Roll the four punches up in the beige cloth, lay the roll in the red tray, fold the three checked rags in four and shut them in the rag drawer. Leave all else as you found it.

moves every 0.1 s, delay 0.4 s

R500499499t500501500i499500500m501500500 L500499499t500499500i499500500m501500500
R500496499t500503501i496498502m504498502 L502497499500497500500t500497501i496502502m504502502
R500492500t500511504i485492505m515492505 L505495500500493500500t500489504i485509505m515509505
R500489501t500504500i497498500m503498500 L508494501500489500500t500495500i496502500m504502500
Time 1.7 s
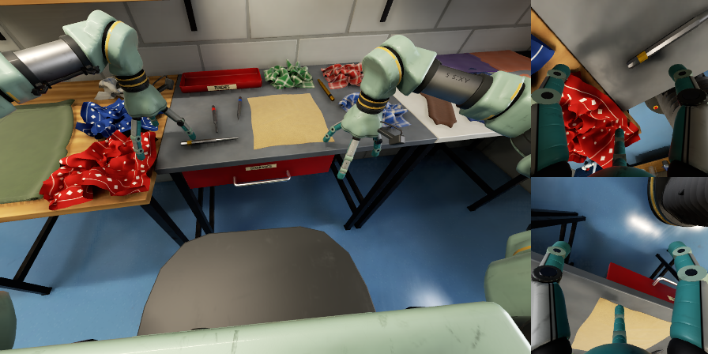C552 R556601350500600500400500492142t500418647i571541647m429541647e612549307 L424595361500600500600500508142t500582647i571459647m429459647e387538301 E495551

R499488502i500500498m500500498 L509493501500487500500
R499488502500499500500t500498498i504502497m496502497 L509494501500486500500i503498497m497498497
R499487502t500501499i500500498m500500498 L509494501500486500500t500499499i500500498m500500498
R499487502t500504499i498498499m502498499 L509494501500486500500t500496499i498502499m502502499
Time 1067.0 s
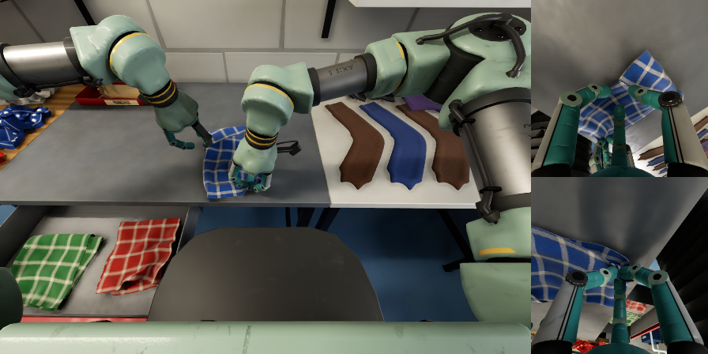C553 R490601321479598501478497402003t500489644i508503642m492505642e572530320 L456589348513596525498475597029t500523647i520489646m481488647e388532300 E500552

L512500505503514516500t500503500i503498500m497499500
L511500505503513514500
L510501504503512514500t500502500i502499500m498499500
L509501504502512512500i501499500
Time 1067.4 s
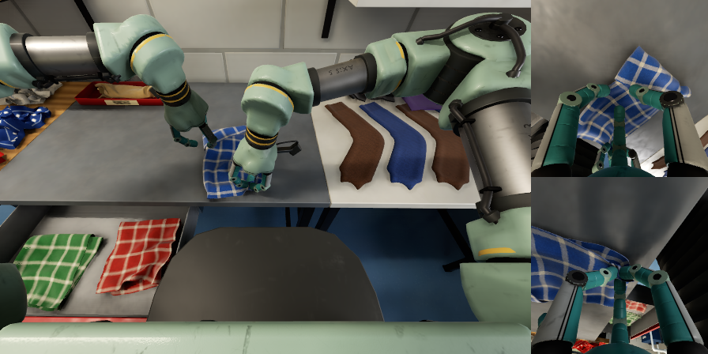C551 R492598324479598501478497403003t500489644i508503642m492505642e573527322 L462586353502596526517474595035t500526647i522488647m478487647e398523309 E500552

L508501504502511512500t500502500i502499500m498499500
L507501504502509510500
L506501504502508509500t500502500i502499500m498498500
L505502504502506507500t500502500
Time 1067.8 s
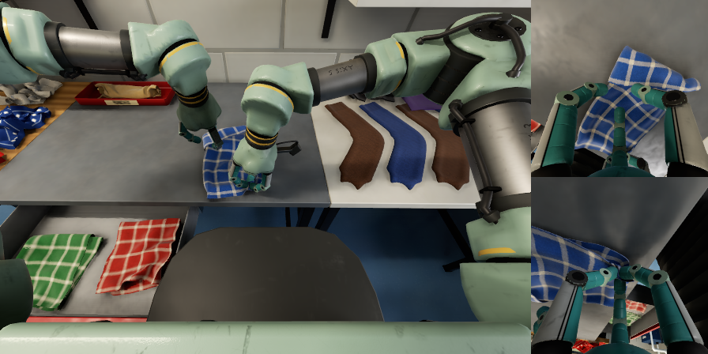C551 R492598324479598501478497403003t500489644i508503642m492505642e573527322 L464587355490595530536475590040t500528647i524486647m476486647e407518313 E500552

L504502504501505506500t500502500i502499500m498498500
L503502504m498499500
L502503504500502502500t500501500
L501505504
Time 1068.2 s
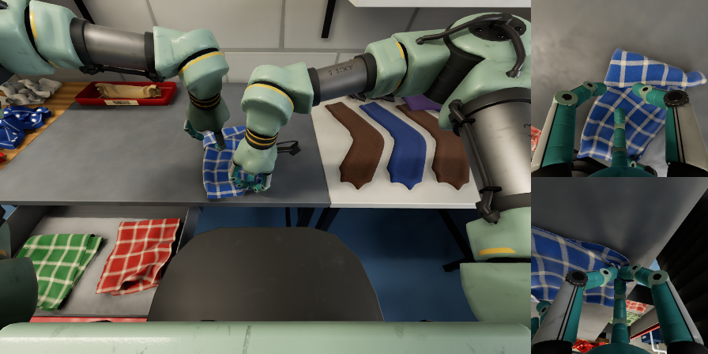C551 R492598324479598501478497403003t500489644i508503642m492505642e573527322 L466588357483593534548478585044t500530647i526485647m474485647e413516315 E500552

L500507503t500501500
L499508503
L498510503
L498510503
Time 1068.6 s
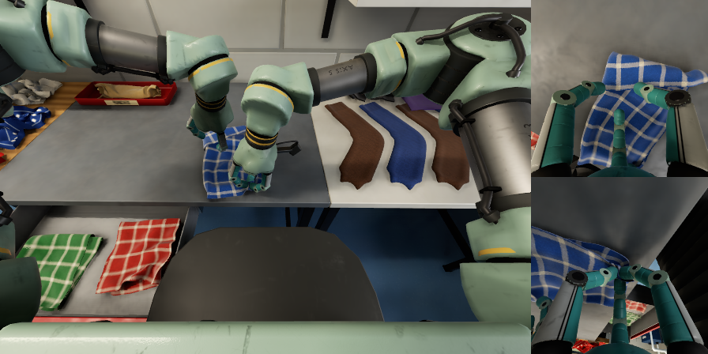C551 R492598324479598501478497403003t500489644i508503642m492505642e573527322 L467589358480592535552480583048t500532647i528484647m472484647e415516316 E500552

L497509503
L497506504
L497503504t500499500
L497502505
